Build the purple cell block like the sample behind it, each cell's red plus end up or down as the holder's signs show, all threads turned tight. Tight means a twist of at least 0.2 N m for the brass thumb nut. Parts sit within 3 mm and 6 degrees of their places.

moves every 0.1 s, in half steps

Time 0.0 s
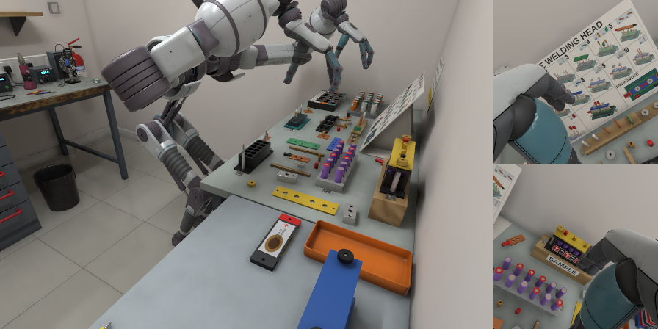C529 R548545465500600500586500448119t521486652i530630654m506630655e439535415 L614550581500600500414500551119t522514652i530370654m506370654e578555691

hold
B500499501
B499496502
B497492504
B495489506
B494485509
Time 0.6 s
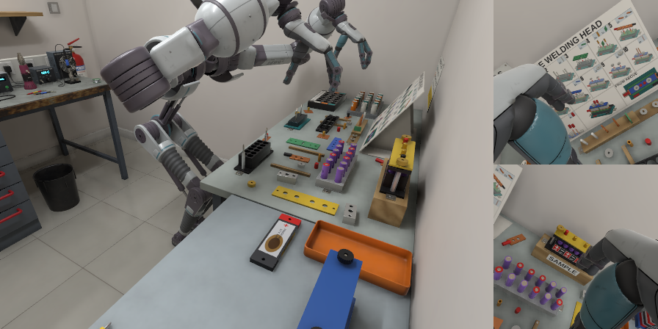C529 R547545465500600500586500449119t521486652i530630654m506630655e438535414 L612550581499600500413499550119t522514652i530370654m506370654e574555691

B492481511
B491478513
B490475514
B490472516
B489469518
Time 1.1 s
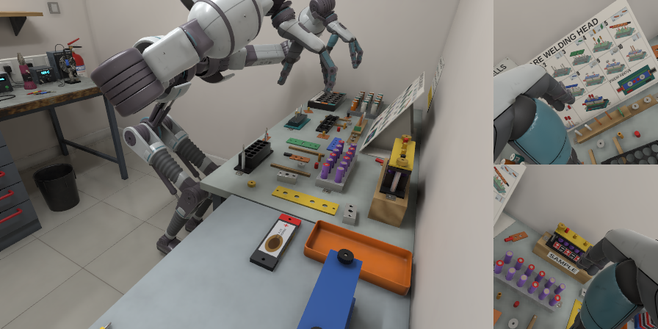C529 R543545462500600500589500454119t521486652i530630654m506630655e437535406 L602550582499600500411500546119t522514652i530370654m506370654e559555690

B487467519
B486465520
B486464521
B486462522
B486461522
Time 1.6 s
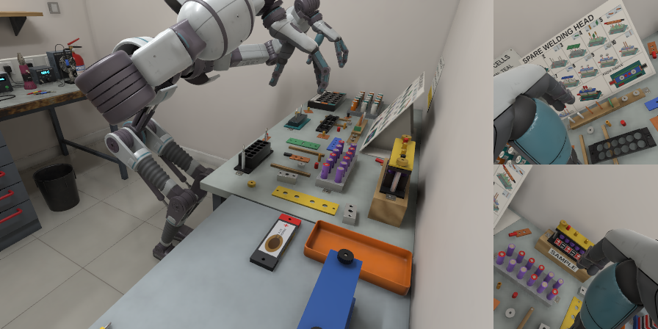C529 R537544459500600500592500461119t521486652i530630654m506630655e435535394 L586550582500600500408500539119t522514652i530370654m506370654e535555686

B486461522
B485461522
B485461522
B486462522
B486463521
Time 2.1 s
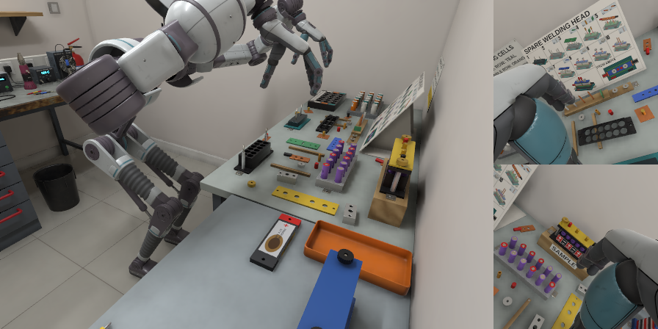C529 R530544453500600500595500468119t521486652i530630654m506630655e435535381 L569550580500600500405500531119t522514652i530370654m506370654e509555680

B486465521
B487467520
B488469518
B489471516
B490473515
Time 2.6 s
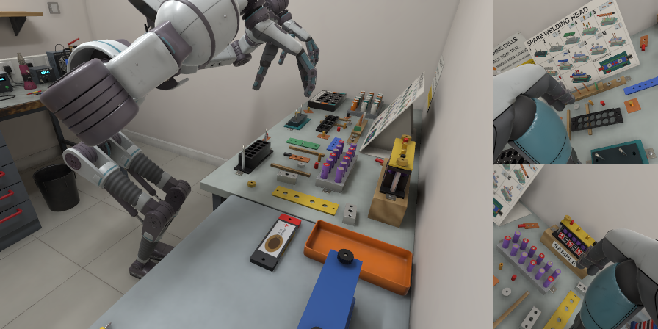C529 R525545449500600500597500475119t521486652i530630654m506630655e435535370 L555550578500600500403500524119t522514652i530370654m506370654e488555674

B491476514
B492480512
B494484509
B495487507
B496491505
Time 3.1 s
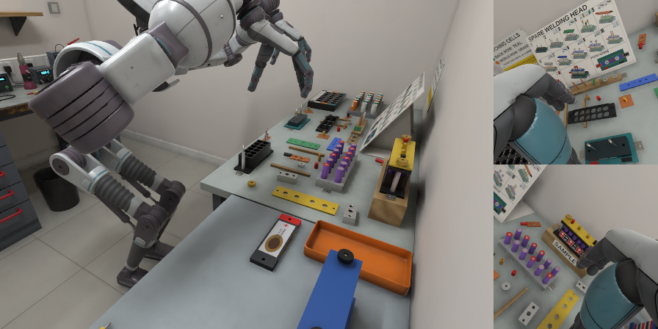C529 R522545446500600500598500479119t521486652i530630654m506630655e435535363 L547550577500600500402500520119t522514652i530370654m506370654e476555669

B498495503
hold
hold
hold
hold
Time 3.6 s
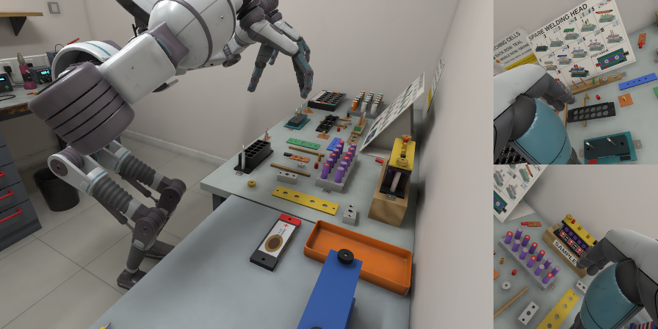C529 R522545446500600500598500480119t521486652i530630654m506630655e436535362 L546550577499600500402500519119t522514652i530370654m506370654e475555669

hold
hold
Li498500500m500512500
Li495500500m500542491
Li493500499m501566464
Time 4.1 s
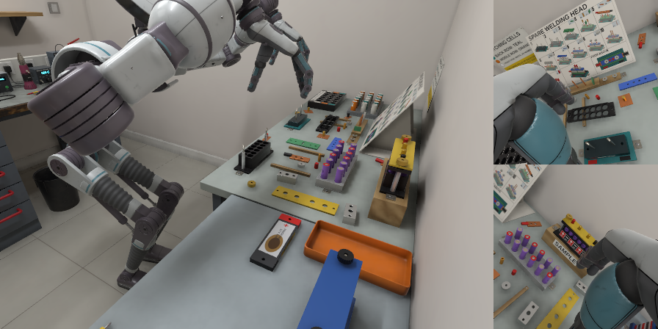C529 R522545446500600500598500480119t521486652i530630654m506630655e435535362 L546550576500600500402500519114t522514652i528371653m506388653e475555669

Li494500499m502557446
Lm501529456
Lm500508476
Lm501503491
Lm501501495
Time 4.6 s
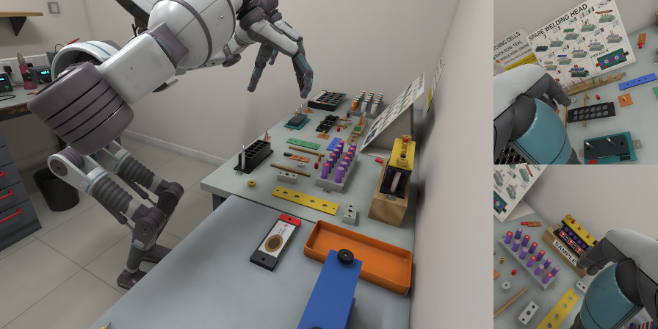C529 R522545446500600500598500480119t521486652i530630654m506630655e435535362 L546550576500600500402500519085t522514652i522371653m508446596e475555669

R498500499 L501500498t500498500i500509502
R489498494 L505504488500504500500t500495501i500512502
R477496484 L510508475500508500500t500492501i500513501
R457494467 L520514457500514500500t500491501i500511500
R436492452 L529518441500518500500t500490500i500510500
